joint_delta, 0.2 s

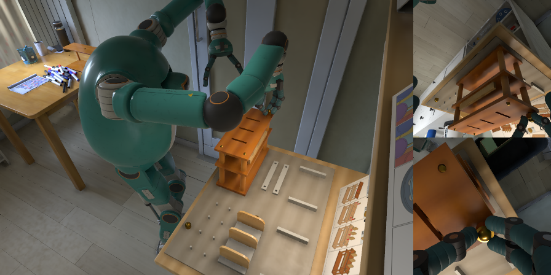R joints 96 49 -64 93 -84 98 -150, 477 -108 208, 3 1 -100, 82 57 3, 8, tips 0 -13 144, 12 11 146, -12 12 146. L joints 112 71 -80 133 -72 53 97, 328 33 249, 12 -48 -87, 98 20 3, 126, tips 0 75 145, 12 -74 147, -12 -74 147. Torso joints 483. Base. Camera 323 -867 753, -6 75 -66, 100 4 -5

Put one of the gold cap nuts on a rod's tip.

R510499484497506495810492t500510496i500492496m500491497 L500499500499500500500500 B500500500
